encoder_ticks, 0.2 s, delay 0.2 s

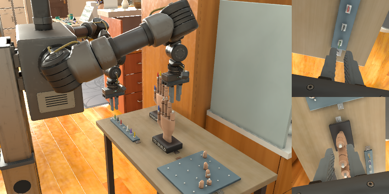R joints 112 10 -117 95 -66 20 76, 534 -100 264, 0 0 -100, -99 -13 0, 24. L joints 91 42 -124 127 -61 -19 87, 376 291 86, 0 0 -100, -99 -13 0, 15. Torso joints 789. Base. Camera -26 -1089 749, 36 85 -39, 92 -40 -1
3325,2167,719,3131,1300,2272,2914,24,3086,2529,633,3487,1349,1837,3034,15,789,0,0,2048

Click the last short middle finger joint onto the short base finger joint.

3287,2296,650,3180,1340,2199,2824,24,3086,2528,633,3487,1349,1837,3034,15,789,0,0,2048
